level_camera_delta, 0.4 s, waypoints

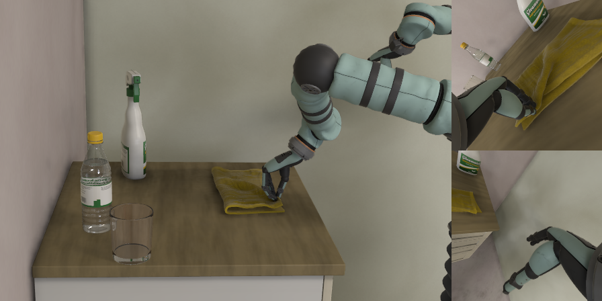R 395 381 1764, 0 100 0, -59 0 81, 81, tips 13 -10 103, 18 89 104, 3 90 105. L 134 601 1555, 0 100 0, 99 0 16, 0, tips 11 -32 105, 18 -39 105, 4 -40 105. Camera 627, 1 30 95, 100 -3 0

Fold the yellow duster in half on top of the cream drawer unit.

R500500500500500500500 L502490501500500500538t501519499i499473500m499476500
